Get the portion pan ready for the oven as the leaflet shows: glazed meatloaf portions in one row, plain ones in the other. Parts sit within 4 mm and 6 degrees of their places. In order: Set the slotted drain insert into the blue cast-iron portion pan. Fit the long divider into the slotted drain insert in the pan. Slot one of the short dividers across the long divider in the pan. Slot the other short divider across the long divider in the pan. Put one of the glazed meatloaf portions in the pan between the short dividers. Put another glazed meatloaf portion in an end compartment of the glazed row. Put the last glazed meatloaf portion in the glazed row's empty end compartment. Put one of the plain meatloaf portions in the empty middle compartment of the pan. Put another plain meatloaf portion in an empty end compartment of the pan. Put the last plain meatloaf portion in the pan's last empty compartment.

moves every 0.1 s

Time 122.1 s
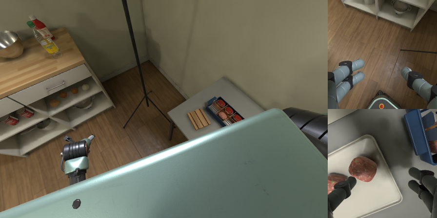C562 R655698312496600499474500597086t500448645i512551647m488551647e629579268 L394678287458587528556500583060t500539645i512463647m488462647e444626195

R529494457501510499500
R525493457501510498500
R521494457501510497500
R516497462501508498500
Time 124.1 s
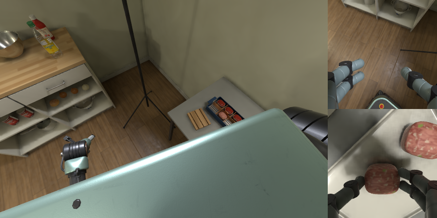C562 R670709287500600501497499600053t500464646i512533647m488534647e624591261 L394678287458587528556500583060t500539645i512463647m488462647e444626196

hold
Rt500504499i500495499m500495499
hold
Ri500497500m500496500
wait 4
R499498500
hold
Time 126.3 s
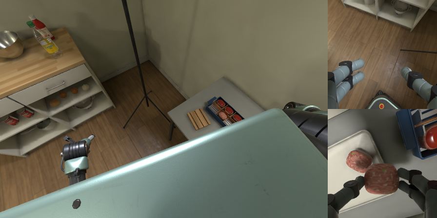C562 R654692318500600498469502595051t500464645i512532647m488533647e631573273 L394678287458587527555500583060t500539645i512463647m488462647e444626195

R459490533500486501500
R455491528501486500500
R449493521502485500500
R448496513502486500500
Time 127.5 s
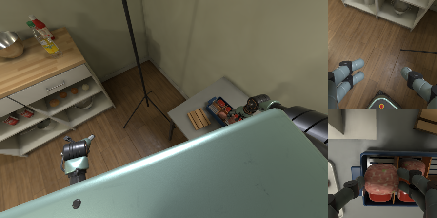C562 R615694332499600501435499576051t500464645i512532647m488533647e627584271 L394678287458587527556500583060t500539645i512463647m488462647e444626195

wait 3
R500499498
hold
hold
R499498499
hold
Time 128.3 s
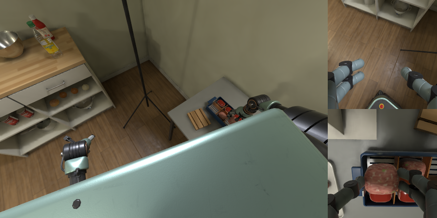C562 R615694332499600501435499576051t500464645i512532647m488533647e627584271 L394678287458587527556500583060t500539645i512463647m488462647e444626195

R499502499499501499500
R499509500498501499500
R499514502498501499500
R499516501
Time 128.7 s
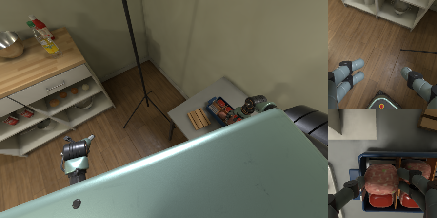C562 R615698332500600499436501577051t500464645i512532647m488533647e623591270 L394678287458587527556500583060t500539645i512463647m488462647e444626195

R499517500
R500514499
R499509499
R499503499
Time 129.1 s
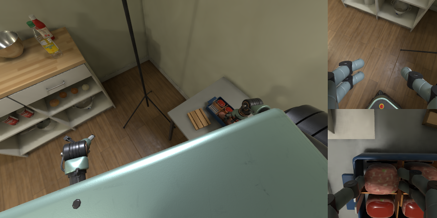C562 R615704332501600499436501577051t500464645i512532647m488532647e618599269 L394678287458587527556500583060t500539645i512463647m488462647e444626195

hold
hold
R500498499t500502500i500498500m500498500
R500496499t500501500i500499500m500499500
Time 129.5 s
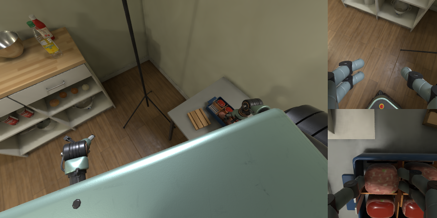C562 R615704332501600499436501577051t500464645i512532647m488533647e618599269 L394678287458587527556500583060t500539645i512463647m488462647e444626195

R499490499t500499500i500501500m500501500
R499485499t500498500i500503500m500502500
R499484499
R500486498i500504500m500503500
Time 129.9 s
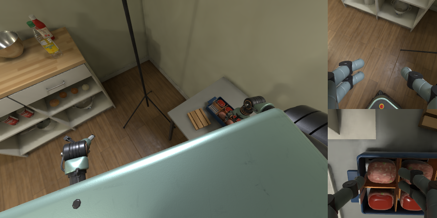C562 R615699332501600499436501577055t500462645i512534647m488534647e622594269 L394678287458587527556500583060t500539645i512463647m488462647e444626195

R499491499t500501500m500502500
Rt500501500
hold
R500499499
R500498499t500496500i500504500m500505500
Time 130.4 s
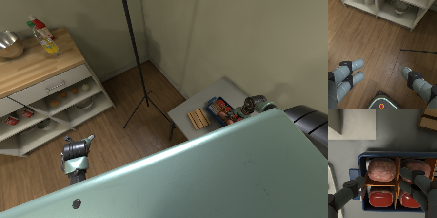C562 R615697332501600499436501577057t500462645i512536647m488536647e623591270 L394678287458587527556500583060t500539645i512463647m488462647e444626195

R501493498500498500500t500488500i500512500m500513500
R503489497501495501500t500486500i500514500m500515500
R506492496501490501500
R509497494500485501500
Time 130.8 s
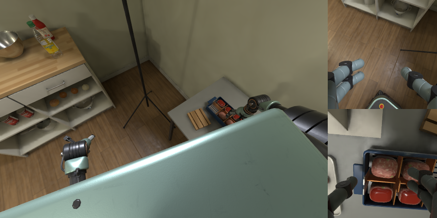C562 R617695331500600500428500569084t500449646i512550647m488550647e626586271 L394678287458587527556500583060t500539645i512463647m488462647e444626195

R510501493500483501500
R511503494500482501500
R512504493500481501500
R511504493501482501500
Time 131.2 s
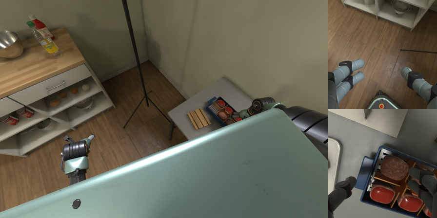C562 R621696329498600499414499550085t500448645i512551647m488551647e627584270 L394678287458587527556500583060t500539645i512463647m488462647e444626195

R511504492501482501500
R511503492500482501500
R511503492500482500500
R512503492500482500500
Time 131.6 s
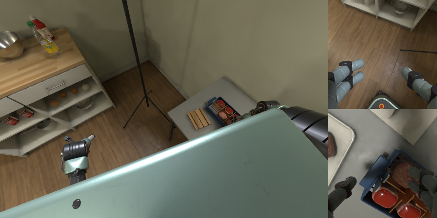C562 R627698326497600499402498521085t500448645i512551647m488551647e627584270 L394678287458587527556500583060t500539645i512463647m488462647e444626196

R511502492500482501500
R512502491501482501500
R512502491501481500500
R512501491500481500500
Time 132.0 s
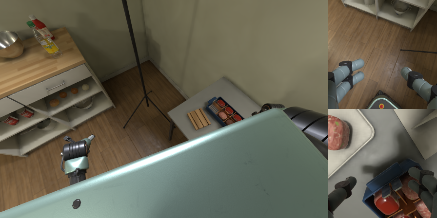C562 R633700322496600499400496493085t500448645i512551647m488551647e627584269 L394678287458587527556500583060t500539645i512463647m488462647e444626196

R511500491500482500500
R511500491501482500500
R511500491501482500500
R512499490500482500500
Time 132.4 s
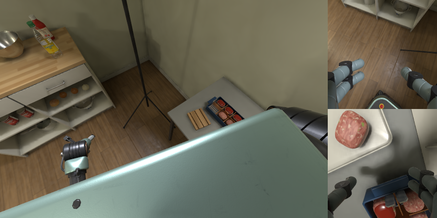C562 R637700319496600499405496470085t500448645i512551647m488551647e628582268 L394678287458587527556500583060t500539645i512463647m488462647e444626195

R512498490500481500500
R511497490501481500500
R511496490501482500500
R511496489500482500500
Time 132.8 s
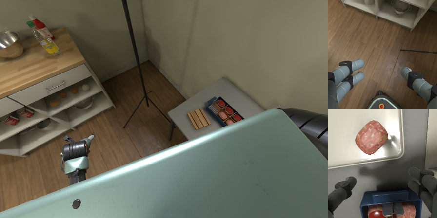C562 R643700315497600498417496444085t500448645i512551647m488551647e629580268 L394678287458587527556500583060t500539645i512463647m488462647e444626196

R511496489500482500500
R511495489501482499500
R511494489501482499500
R510493488501482500500
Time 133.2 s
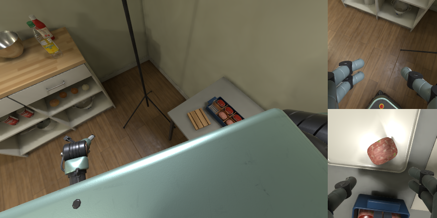C562 R649698310498600498438497422085t500448645i512551647m488551647e631575268 L394678287458587528556500583060t500539645i512463647m488462647e444626196

R510492488501482500500
R510493487501482499500
R509494488501483499500
R509497489500485499500
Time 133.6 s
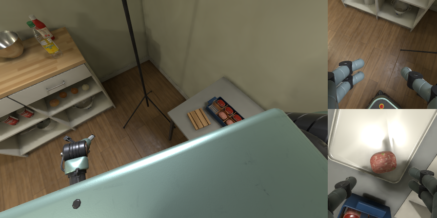C562 R653695305499600499461499408085t500448645i512551647m488551647e632569270 L394678287458587528556500583060t500539645i512463647m488462647e444626196

R506504492500490499500
R502511496500496500500
R499509499
hold
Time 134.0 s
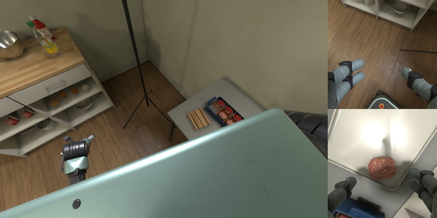C562 R654699304499600499467499406085t500448645i512551647m488551647e631575266 L394678287458587528556500583060t500539645i512463647m488462647e444626196

hold
hold
hold
hold
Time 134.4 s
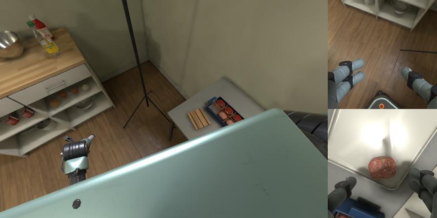C562 R654699304499600499467499406085t500448645i512551647m488551647e631575266 L394678287458587527556500583060t500539645i512463647m488462647e444626195

R500509499501499500500t500511500i500493500m500492500
R499519499501498499500t500515500i500489500m500488500
R498521499500498499500i500489500m500488500
R499518499t500505500i500489500m500488500
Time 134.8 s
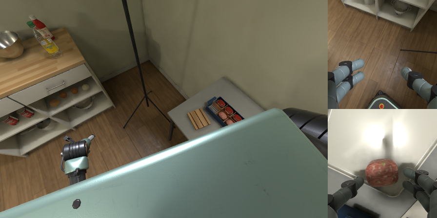C562 R654707304500600499469499405061t500462646i512541647m488540647e627584263 L394677287458587528556500583060t500539645i512463647m488462647e444626196

R499511499t500503500i500488500m500489500
Rt500504500i500495500m500495500
Rt500505500i500494500m500495500
Rt500501500i500498500m500499500
Rt500504499i500495499m500496499
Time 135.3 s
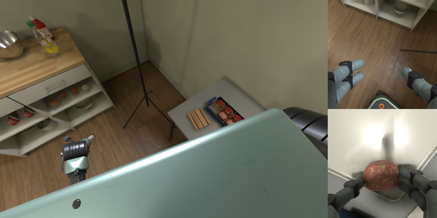C562 R654708304500600499469499405053t500463646i512534647m488533647e625589263 L394678287458587528556500583060t500539645i512463647m488462647e444626196

hold
Rt500505499i500495499m500496499
hold
hold
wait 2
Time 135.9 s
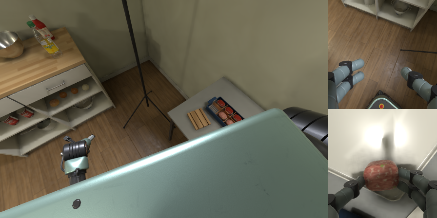C562 R654709304500600499469499405051t500464645i512533647m488531646e625588263 L394678287458587528556500583060t500539645i512463647m488462647e444626196

R500489500
R499479502
R494473511500497500500
R487472523500493500500
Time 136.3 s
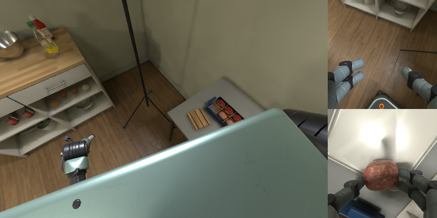C562 R653700307500600499472499404051t500464645i512533647m488531646e629579265 L394677287458587528556500583060t500539645i512463647m488462647e444626196

R480476534499489501500
R475479541499486501500
R472482544499485500500
R470484541499486500500
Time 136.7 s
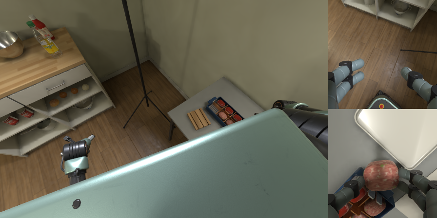C562 R642692325500600498492498400051t500464645i512533647m488531646e631573273 L394678287458587527556500583060t500539645i512463647m488462647e444626195

R467486539500485500500
R465488538501485500500
R463490536501485500500
R461491535500485500500
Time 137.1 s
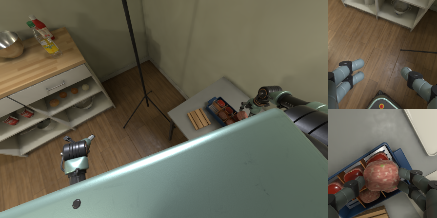C562 R628688340500600498512498401051t500464645i512533647m488531646e627582277 L394678287458587527555500583060t500539645i512463647m488462647e444626195

R459493533500485500500
R457495532501484500500
R456498529501484500500
R455501527501485500500
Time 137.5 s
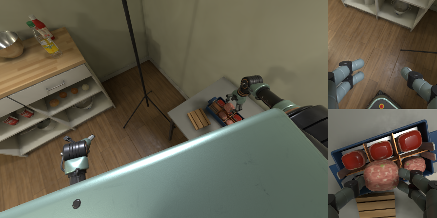C562 R609686354501600498536498407051t500464645i512533647m488531646e616597281 L394678287458587527555500583060t500539645i512463647m488462647e444626195

R457505523501487500500
R461509519501488500500
R473514511501492500500
R488515503501496500500
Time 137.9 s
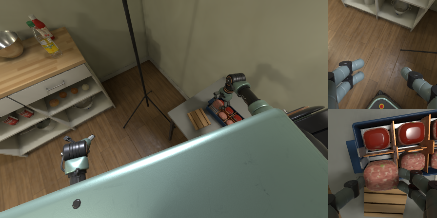C562 R594692362501600499551498414051t500464645i512533647m488531646e602609287 L394678287458587527555500583060t500539645i512463647m488462647e445626195

R497509499
hold
hold
hold
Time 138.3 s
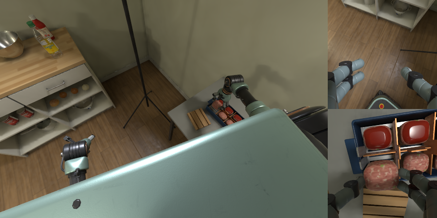C562 R593694362500600499552499415051t500464645i512533647m488531646e599611287 L394678287458587527556500583060t500539645i512463647m488462647e444626195

R500505498501500500500
R500512497501499501500
R499516496501499501500
R500518498
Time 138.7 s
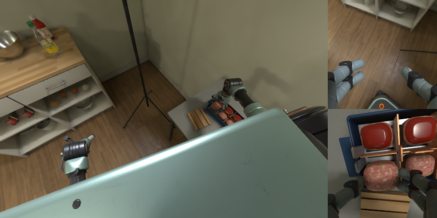C562 R593700361499600500553501415051t500464645i512533647m488531646e598612287 L394678287458587527556500583060t500539645i512463647m488462647e444626195

R500516499
R500511499
R499506499
hold
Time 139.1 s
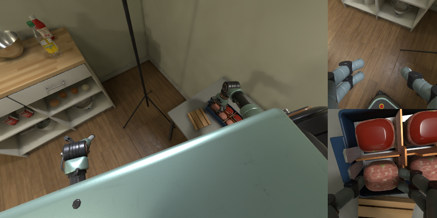C562 R593705361499600500553501415051t500464645i512533647m488531646e594614288 L394678287458587527556500583060t500539645i512463647m488462647e444626195

hold
R500498498
Rt500504499i500497499m500498500
R500498499t500501500i500499500m500499500
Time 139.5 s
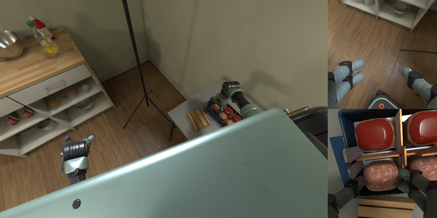C562 R593705361500600500553501415051t500464645i512533647m488532646e594614288 L394678287458587527556500583060t500539645i512463647m488462647e444626195

R500496499t500499500i500501500m500501500
R500490499t500498500i500502500m500502500
R499484499t500498500i500502500m500502500
R499484498t500499500i500503500m500503500
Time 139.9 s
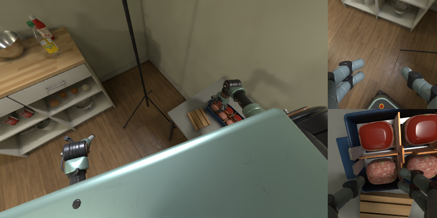C562 R593700362500600501553501415055t500462645i512535647m488533646e596613287 L394678287458587527556500583060t500539645i512463647m488462647e444626195

R500486498t500501500i500502500m500503500
R500492499t500501500
hold
hold
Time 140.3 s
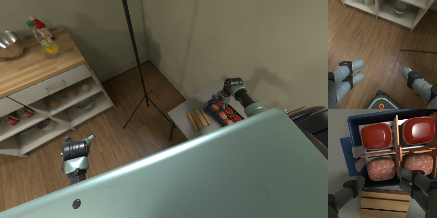C562 R593698362500600501553501415056t500463645i512536647m488535646e598612287 L394678287458587527556500583060t500539645i512463647m488462647e444626195

hold
R501490498501500499500t500496500i500504500m500505500
R503480497502500498500t500488500i500513500m500513500
R510474494504499494500t500480500i500520500m500521500
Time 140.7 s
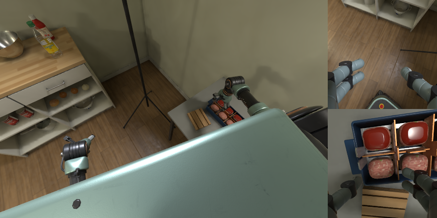C562 R594692361502600503553501415070t500456646i512543647m488543647e601610285 L394678287458587527556500583060t500539645i512463647m488462647e444626195

R516472490506499490500t500475500i500525500m500524500
R518471487508499488500t500473500i500527500m500527500
R518472486509498487500t500483500i500519499
R519471486509498486500
